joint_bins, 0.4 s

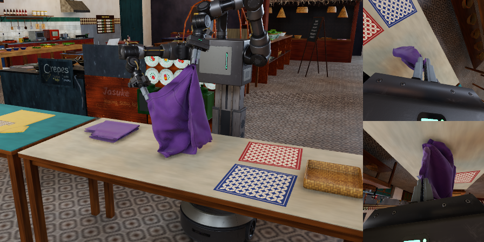R joints 92 42 -88 96 -55 13 56, 606 -160 293, 20 61 -77, -97 3 -23, 4. L joints 146 6 -121 102 -62 24 53, 548 91 491, 44 8 -89, 71 -64 29, 6. Torso joints 805. Base. Camera 1982 888 689, -82 -50 -29, -52 85 0

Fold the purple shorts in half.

166 119 120 132 98 110 141 12 125 133 127 114 122 127 154 17 128 128 128 128
